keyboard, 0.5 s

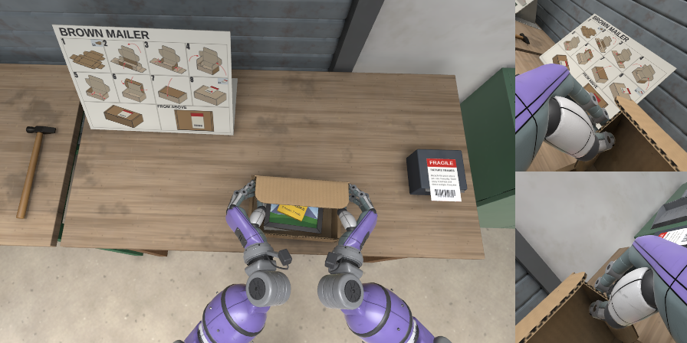R 199 771 190, -31 35 88, 92 -11 37, 1, tips 17 44 123, 22 62 127, 4 58 126, -13 52 122. L -3 771 196, 34 37 86, 91 10 -41, 2, tips 17 -41 123, 22 -60 128, 4 -55 126, -12 -52 121. Base. Camera 1784, 0 95 30, 100 0 0

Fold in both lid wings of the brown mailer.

R> f29 s24 i11 x1 ring 1 -1 0 L> a1 f30 s26 i12 x2
